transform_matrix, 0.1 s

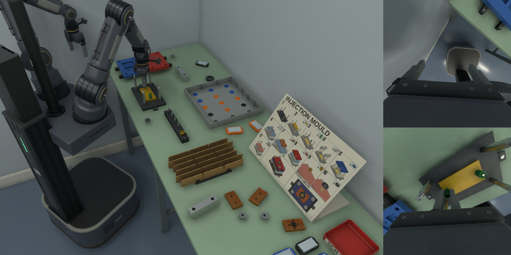R 422 -148 62, 0 0 -100, -81 -58 0, 14. L 331 260 160, 0 0 -100, 0 -100 0, 110. Base. Camera -581 -1229 1058, 59 45 -67, 60 -80 0
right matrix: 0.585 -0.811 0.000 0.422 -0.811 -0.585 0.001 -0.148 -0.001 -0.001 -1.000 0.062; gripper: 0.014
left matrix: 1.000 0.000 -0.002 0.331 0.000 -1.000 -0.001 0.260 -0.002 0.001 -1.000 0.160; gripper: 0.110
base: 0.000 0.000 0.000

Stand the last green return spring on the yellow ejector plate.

right matrix: 0.585 -0.811 0.001 0.421 -0.811 -0.585 0.002 -0.147 -0.001 -0.002 -1.000 0.052; gripper: 0.001
left matrix: 1.000 0.000 -0.001 0.331 0.000 -1.000 -0.001 0.260 -0.001 0.001 -1.000 0.160
